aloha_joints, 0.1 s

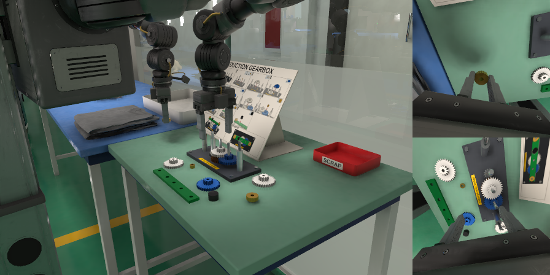R joints 96 8 -113 117 -68 -4 -68, 404 -77 921, 0 0 -100, 100 -9 0, 77. L joints 92 34 -116 121 -67 -11 145, 422 234 893, 0 0 -100, -49 -87 0, 28. Torso joints 787. Base. Camera -143 -775 1220, 56 76 -33, 80 -60 -5
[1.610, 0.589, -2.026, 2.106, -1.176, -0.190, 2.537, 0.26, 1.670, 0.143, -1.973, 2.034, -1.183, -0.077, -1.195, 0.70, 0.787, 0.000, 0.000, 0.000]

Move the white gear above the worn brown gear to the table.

[1.611, 0.588, -2.026, 2.107, -1.176, -0.189, 2.538, 0.00, 1.648, 0.091, -1.976, 1.857, -1.170, -0.036, -1.307, 0.70, 0.787, 0.000, 0.000, 0.000]
